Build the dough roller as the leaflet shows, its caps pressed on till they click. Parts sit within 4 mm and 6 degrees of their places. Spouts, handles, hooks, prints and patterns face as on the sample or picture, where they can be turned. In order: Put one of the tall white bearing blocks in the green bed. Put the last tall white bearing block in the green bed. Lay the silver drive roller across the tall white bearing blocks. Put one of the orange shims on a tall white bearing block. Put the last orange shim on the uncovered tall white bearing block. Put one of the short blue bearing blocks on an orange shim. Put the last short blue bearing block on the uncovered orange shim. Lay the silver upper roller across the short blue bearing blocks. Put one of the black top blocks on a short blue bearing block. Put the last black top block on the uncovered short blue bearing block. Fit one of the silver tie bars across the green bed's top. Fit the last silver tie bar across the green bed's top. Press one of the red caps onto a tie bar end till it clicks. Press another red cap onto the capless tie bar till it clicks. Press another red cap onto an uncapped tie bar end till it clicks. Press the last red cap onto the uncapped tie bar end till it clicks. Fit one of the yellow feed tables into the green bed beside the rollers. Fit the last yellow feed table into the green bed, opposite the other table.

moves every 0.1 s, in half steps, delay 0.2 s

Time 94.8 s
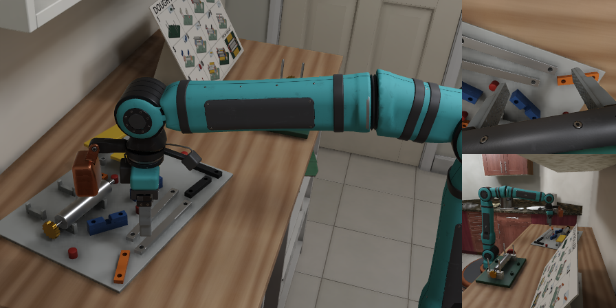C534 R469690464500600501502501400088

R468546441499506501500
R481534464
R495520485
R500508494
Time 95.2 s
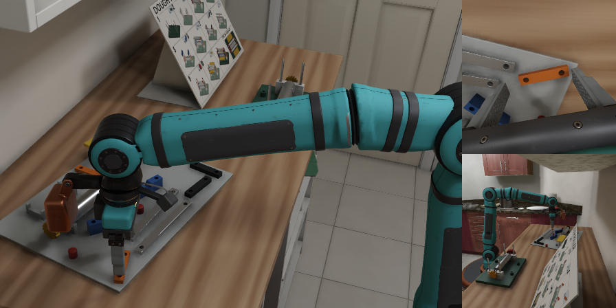C534 R462698452500600501497501400088

hold
hold
hold
hold
hold
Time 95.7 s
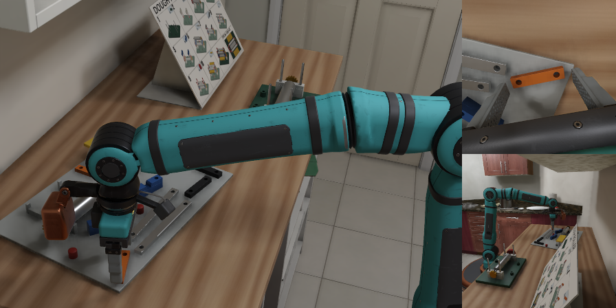C534 R461700451500600500497500400088

R503498503
R504498504
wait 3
R503504503
R503510503
R503516503
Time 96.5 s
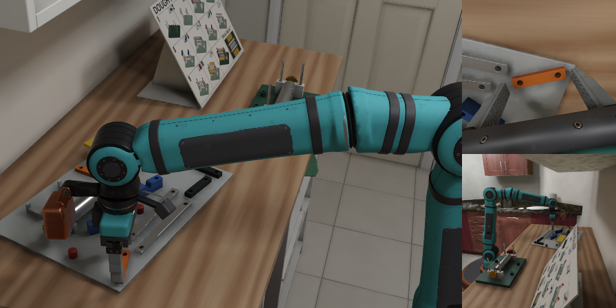C534 R461700452500600500497500400088

R501516501
R501512501
R503508500
R503504500
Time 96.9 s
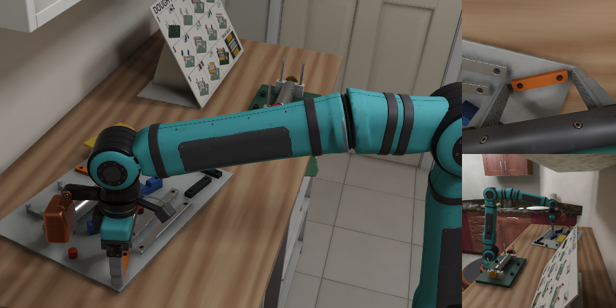C534 R461702452500600500497500400088

R503504500500500500460
R501500501500500500460
R501498501500500500460
R501498501500500500490
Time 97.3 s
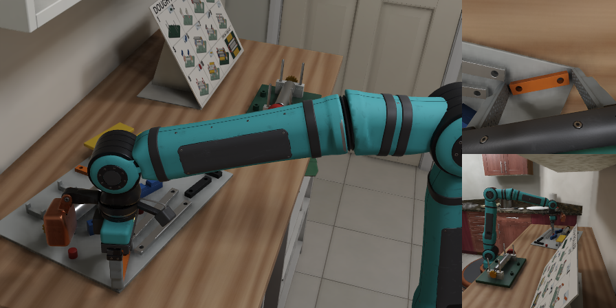C534 R461704452500600500497500400078

R503498500500500500490
R503498500500500500490
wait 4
R503488503
R506476505500502500500
R514454518500504500500
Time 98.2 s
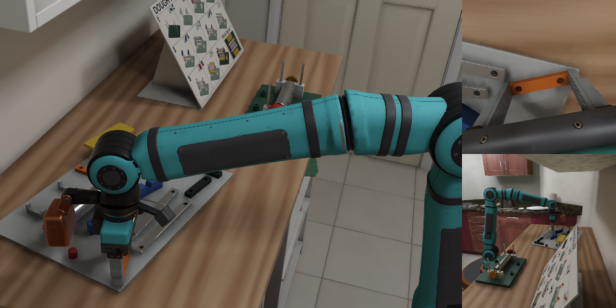C534 R461704452500600500497500400077

R523436534500508500500
R537426561500516500500
R550426581500526500500
R558434596500536500500
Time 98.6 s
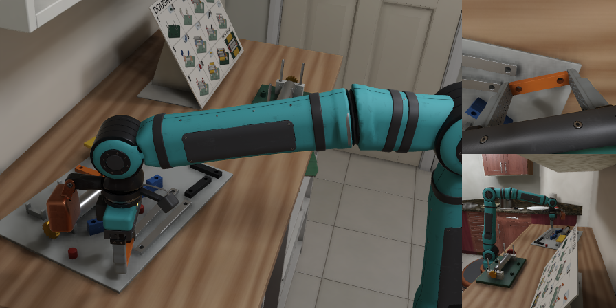C534 R464695457500600500492500400077

R563442603500542500500
R564450605500546500500
R567456607501546499500
R566458609503546500500
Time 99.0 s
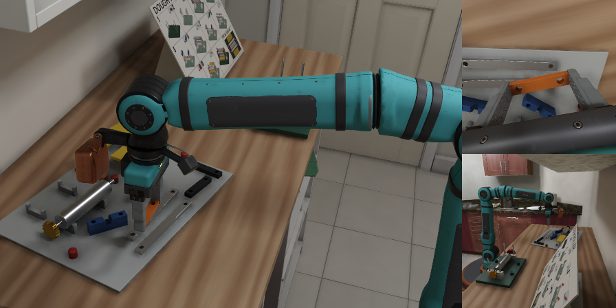C534 R474685474500600499469499405077

R566462612503546500500
R566466612503546500500
R569468611501546499500
R569472611501546499500
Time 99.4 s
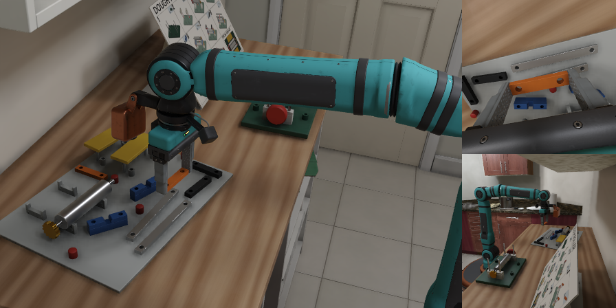C534 R484679490499600500447499415077

R569472611500546500500
R568474613500546500500
R568476613501546499500
R568480613501546499500
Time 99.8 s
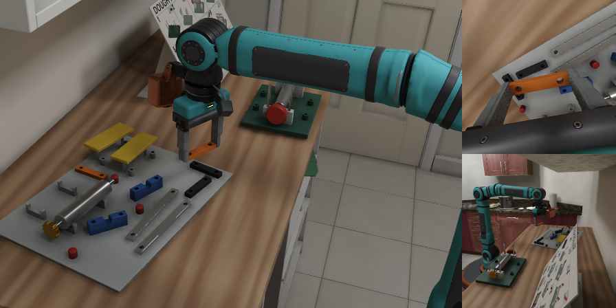C534 R497674512499600499424499435077

R568482613501546499500
R568482613503546500500
R568482613501546499500
R569484611501546499500
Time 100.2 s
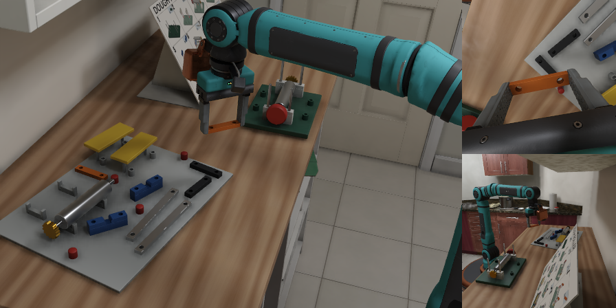C534 R509670531499600499409499458077

R568486613501546499500
R569490614501546499500
R569492614501546499500
R569494614501546499500
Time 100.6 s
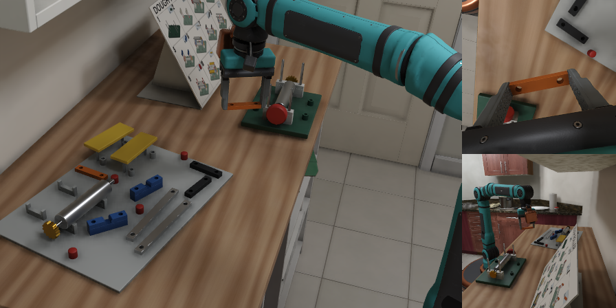C534 R519668548499600499402499481077

R568496613501544499500
R568500616501544499500
R568504613501540499500
R564512607501532499500
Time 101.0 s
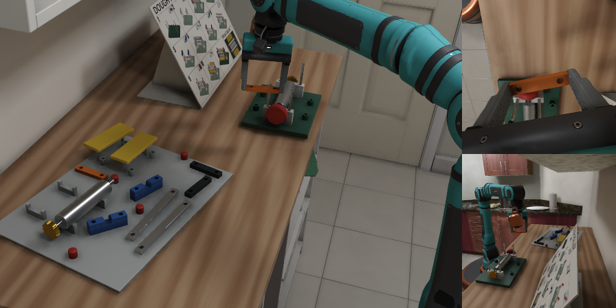C534 R532667570499600499401499512077

R557520592501522499500
R540524566501512499500
R524524539
R511516515
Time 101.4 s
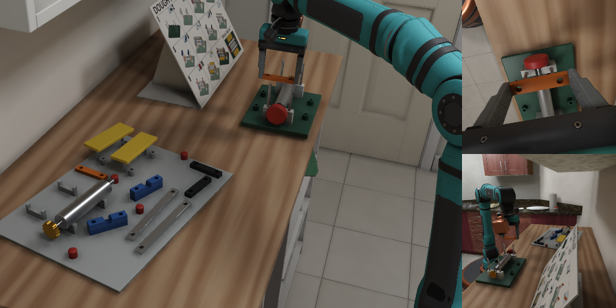C534 R541670586499600499404500527077

R504508504
hold
hold
hold
